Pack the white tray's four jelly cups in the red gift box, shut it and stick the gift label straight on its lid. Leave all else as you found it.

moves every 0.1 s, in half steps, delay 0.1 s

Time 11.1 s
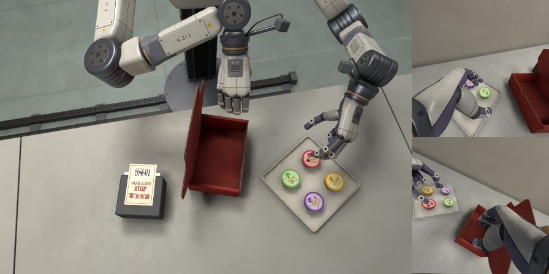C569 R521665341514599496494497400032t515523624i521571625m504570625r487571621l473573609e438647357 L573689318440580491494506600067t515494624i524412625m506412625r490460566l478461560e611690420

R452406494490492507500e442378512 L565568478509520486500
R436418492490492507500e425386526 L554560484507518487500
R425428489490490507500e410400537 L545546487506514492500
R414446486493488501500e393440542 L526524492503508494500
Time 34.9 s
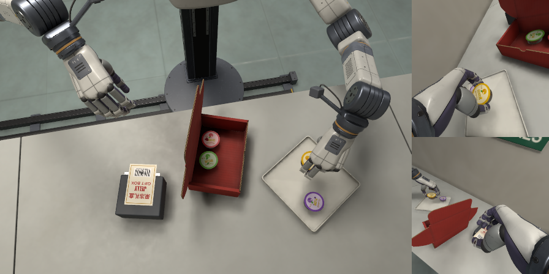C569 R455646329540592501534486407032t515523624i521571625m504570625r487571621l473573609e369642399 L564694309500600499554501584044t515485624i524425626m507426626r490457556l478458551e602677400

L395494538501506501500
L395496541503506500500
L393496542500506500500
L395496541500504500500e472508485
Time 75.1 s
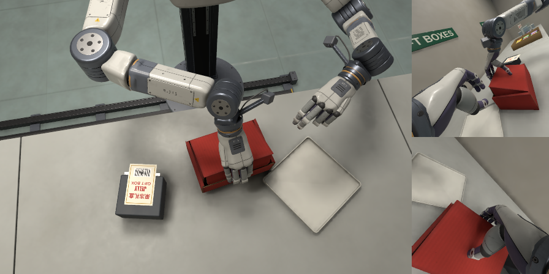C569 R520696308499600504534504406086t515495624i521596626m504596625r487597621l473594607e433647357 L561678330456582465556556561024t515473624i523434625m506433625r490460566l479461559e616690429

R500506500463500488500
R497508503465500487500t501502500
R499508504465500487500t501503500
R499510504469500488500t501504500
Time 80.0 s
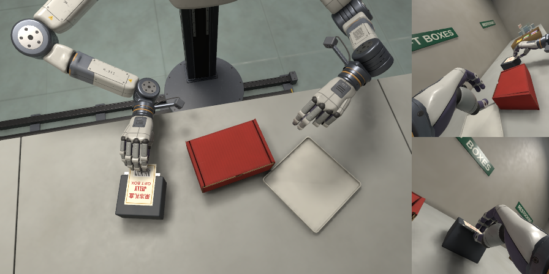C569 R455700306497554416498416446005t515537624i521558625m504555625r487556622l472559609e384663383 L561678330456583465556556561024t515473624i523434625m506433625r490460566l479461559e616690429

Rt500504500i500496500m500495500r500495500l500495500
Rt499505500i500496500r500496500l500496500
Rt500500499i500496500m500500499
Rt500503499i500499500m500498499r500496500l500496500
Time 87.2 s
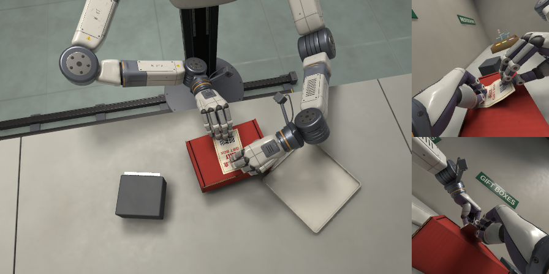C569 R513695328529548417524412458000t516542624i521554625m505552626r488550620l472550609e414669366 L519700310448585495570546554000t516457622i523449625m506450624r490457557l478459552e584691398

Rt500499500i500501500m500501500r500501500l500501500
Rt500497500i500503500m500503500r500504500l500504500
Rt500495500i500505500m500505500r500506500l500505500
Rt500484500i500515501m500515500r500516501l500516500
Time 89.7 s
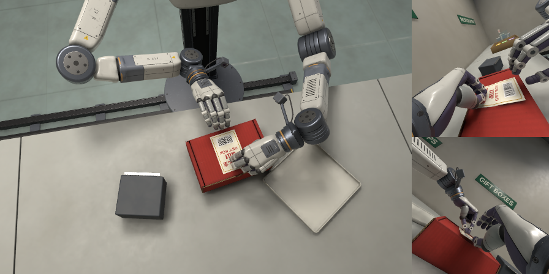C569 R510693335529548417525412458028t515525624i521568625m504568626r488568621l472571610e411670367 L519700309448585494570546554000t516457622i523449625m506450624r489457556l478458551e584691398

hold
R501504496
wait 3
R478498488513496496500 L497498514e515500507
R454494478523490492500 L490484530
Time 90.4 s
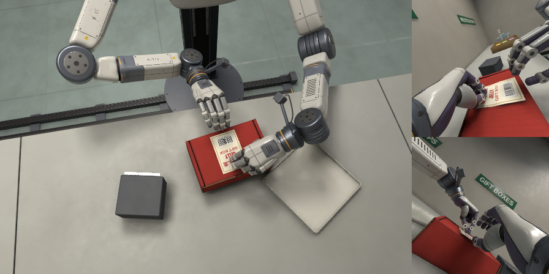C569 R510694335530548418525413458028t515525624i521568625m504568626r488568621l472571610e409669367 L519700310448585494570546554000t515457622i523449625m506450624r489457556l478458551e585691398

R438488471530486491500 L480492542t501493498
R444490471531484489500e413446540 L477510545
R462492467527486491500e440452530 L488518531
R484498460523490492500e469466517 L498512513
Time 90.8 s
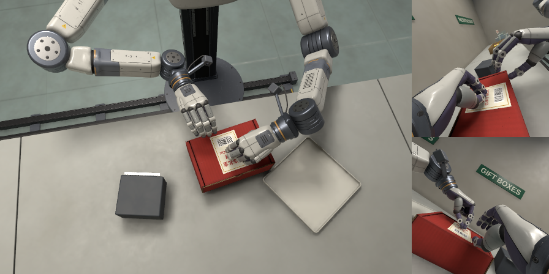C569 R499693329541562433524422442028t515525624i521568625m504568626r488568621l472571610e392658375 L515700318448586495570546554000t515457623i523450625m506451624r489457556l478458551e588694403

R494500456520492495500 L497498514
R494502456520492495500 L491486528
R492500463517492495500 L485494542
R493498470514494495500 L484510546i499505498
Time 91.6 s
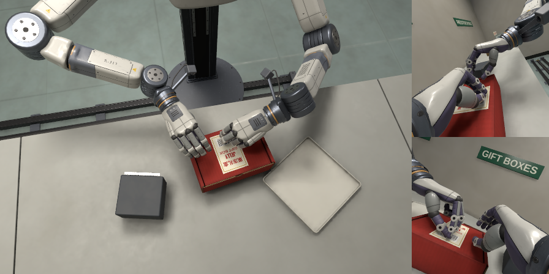C569 R497693318551571451525433430028t515525624i521568625m504568626r488568621l472571610e389654376 L512699327448585495570546554000t516456623i524449625m506450624r489457556l478458551e592698409

R544520513 L528496509
R548526515 L532514510
R534522512 L523520506
R513512502 L510512499
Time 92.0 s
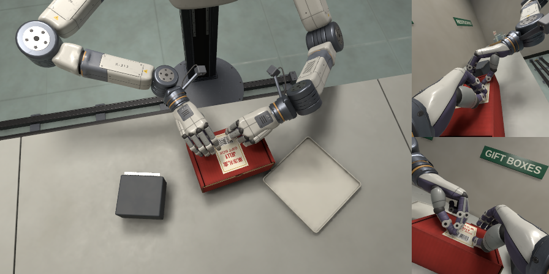C569 R506697321551571451525433430024t515529624i521568625m504568626r488568621l472571610e396657371 L517699330448585495570546554000t516456623i524449625m506450625r489457556l478458551e595698411

R506496486 L507500485
R509486469t500494501 L512490469
R516496454e520490486 L516498454
R516514454t500499500e527502485 L516514454
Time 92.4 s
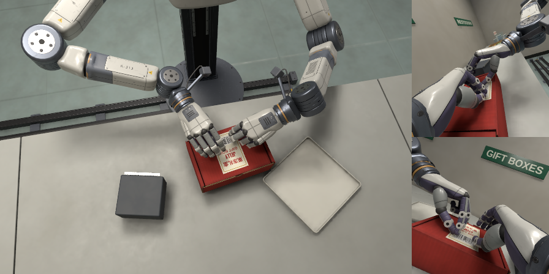C569 R508696317550571451525433430028t515525624i521568625m504568626r488568621l472571610e399656369 L519698326448586495571546554000t516457623i524449625m506451624r489457556l478458551e594696408

R509518472 L508518470
R502514487 L504512487
R505498482 L507500482
R512486466t499496501 L512490466
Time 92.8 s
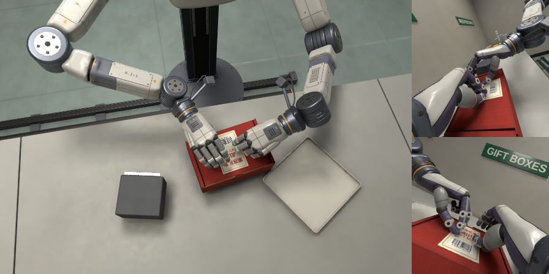C569 R509697312551571451525433430025t516528623i521568625m504568626r488568621l472571610e401656368 L521700321448585495571546554000t516456623i524449625m506451624r489457556l478458551e592694405

R516496454t499496501 L515498455
R516514456t499499500e527508488 L515514455
R507518473t500501500e520510492 L509518472
R502516490e509508497 L506514489
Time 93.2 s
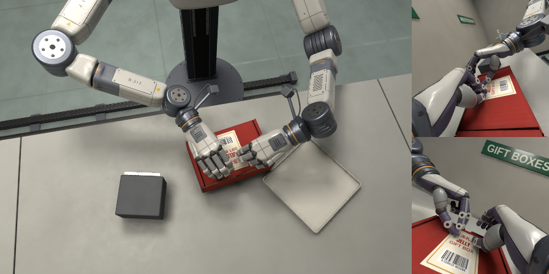C569 R513697304551571451525433430026t516527624i521568625m504568626r488568621l472571610e406656366 L524700312448585495570546554000t516457623i524449625m506451624r489457556l478458551e588691400

Rt499497501
Rt498495501 L501514496
Rt498493501
Rt498492501
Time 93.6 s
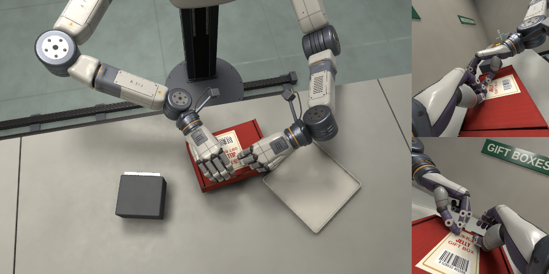C569 R513698303551571451525433430023t516530623i521568625m504568626r488568621l472571610e406657366 L524700312448585495570546554000t516456623i524449625m506451624r489457556l478458551e588691400

R499506496t498491501 L501512499
R496496496t498490502 L506500500501498499500
R489482497t497484502i500506501m500506500r500506500l500506500 L511486506t500494498
R472468500501502504500t497477500i500511500m500511499r500512500l500511500 L524468516501494501500t500501499i500498499m500497500r500501502l501501501
R455460505503504506500t498479499i500510500m500510500 L536456529500490503500t499514501i501487501m500487501r501504504l501502505
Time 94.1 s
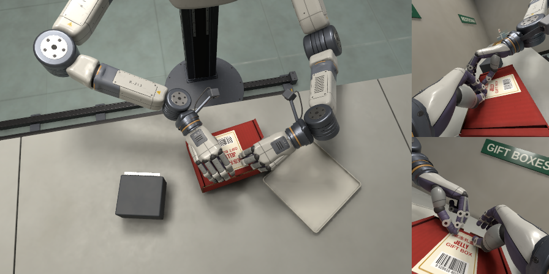C569 R511696302550571451525434430037t515520625i521571626m504572626r488572622l472575610e403654367 L526698312448586495570546555000t516457623i524449625m506451624r489457556l478458551e591691402

R435456508503504506500t500490499e453450523 L552454542499488504500t499523501i501480500m500482501r501502508l501502507
R424460507504504507500t501504500 L563456548500486506500t499521502i500485500m500479501l500501504
R415462504506506509500t501509501 L571458551503484506500i499488500r500500504l500500502
R412464504505506511500t501507500 L573460552503484506500i499494500r500500502l500500502
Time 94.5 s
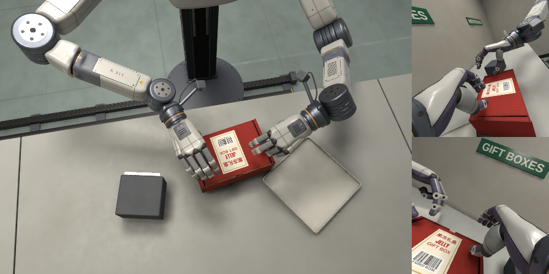C569 R497687304545575451526437427056t514509624i521579625m504579626r488580621l472582610e391644373 L538689321447584489563548562033t515478624i524431625m506429625r490460564l478461558e603692412

R417464503504504510500t501504500e446456547 L567460552500484506500e561492563
R419466503506504509500e450458549 L564462549500484506500
R432472505504504507500e463468542 L557468542501488504500
R448478503503504506500 L545476532500492503500
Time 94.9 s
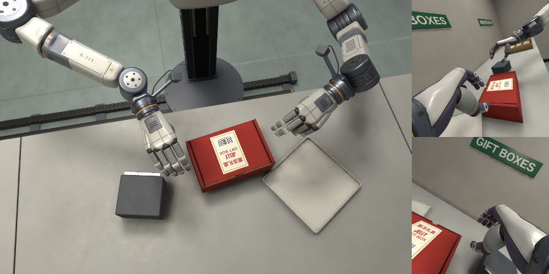C569 R479680305538579452527441424050t515514624i521579625m504579626r488580621l472582610e381636383 L552680331445582483553550569040t515481625i524426625m506425625r490460565l478461559e615690425

R470490501 L524486516501494501500
L507496504
R499502499501500501500 L500502500500500500500
L499502499
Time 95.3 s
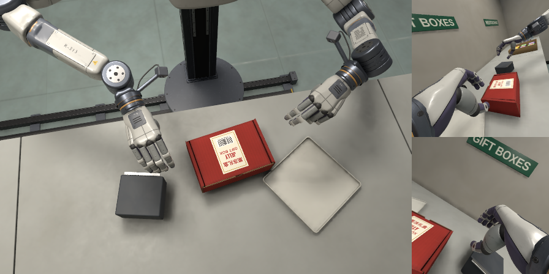C569 R473678305536580453528442423050t515514624i521579625m504579626r488580621l472582610e379635386 L556678334445581481550550571041t515481625i524426625m506425625r490460565l478461559e617689428

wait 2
L500500500
hold
R500498500
hold
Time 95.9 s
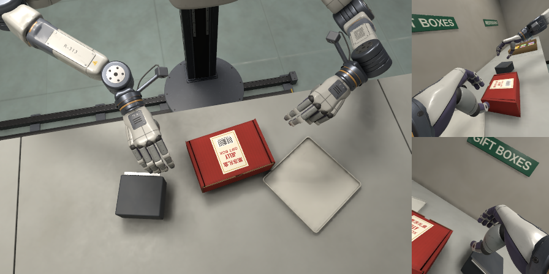C569 R473678305535581453528443423050t515514624i521579625m504579626r488580621l472582610e379634386 L556678334445581481550550571041t515481625i524426625m506425625r490460565l478461559e617689428

hold
hold
hold
hold
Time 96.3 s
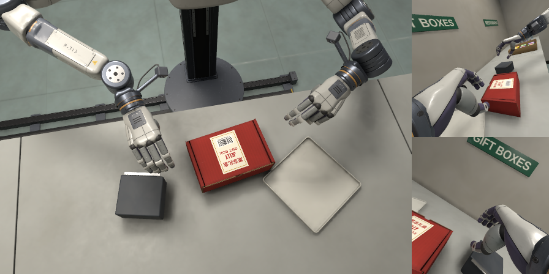C569 R473678305535581453528443423050t515514624i521579625m504579626r488580621l472582610e379634386 L556678334445581481550550571041t515481625i524426625m506425625r490460565l478461559e617689428

hold
hold
hold
hold
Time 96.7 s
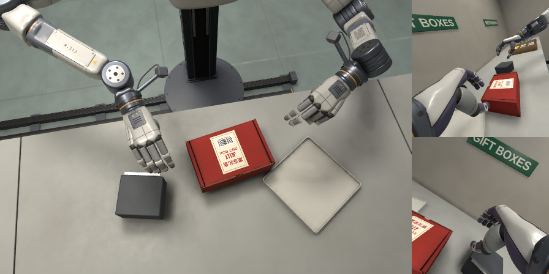C569 R473678305535581453528443423050t515514624i521579625m504579626r488580621l472582610e379634386 L556678334445581481550550571041t515481625i524426625m506425625r490460565l478461559e617689428

done
